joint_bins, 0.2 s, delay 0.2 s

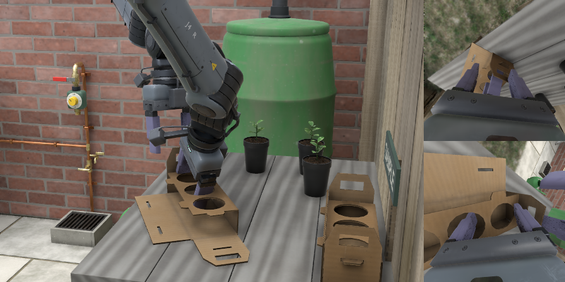R joints -31 19 -28 84 -30 -29 49, 64 -77 37, -5 50 -87, -6 86 50, 83. L joints -9 23 -80 97 7 -63 -1, 42 -14 104, -1 -17 -99, 97 25 -5, 66. Torso joints 764. Base. Camera -243 -1081 439, 31 91 -28, 94 -33 0

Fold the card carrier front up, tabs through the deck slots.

127 128 127 129 132 127 126 227 128 130 111 127 163 128 137 196 128 128 128 128
